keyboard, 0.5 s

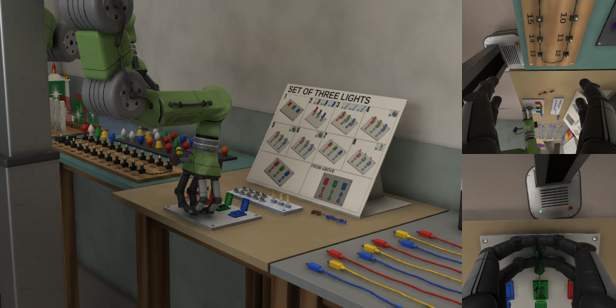R -84 478 1535, -16 98 -13, -61 1 79, 0, tips 18 -8 130, 18 5 130, -18 10 131, -18 -10 131. L -264 289 1929, 21 93 -31, 82 1 57, 126, tips 18 74 147, 18 -74 147, -18 -74 147, -18 74 147. Base. Camera 489, 0 21 98, 100 0 0

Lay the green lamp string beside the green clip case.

R> z21 thumb 0 -12 1 index 0 16 1 middle 0 11 1 ring 0 -13 1
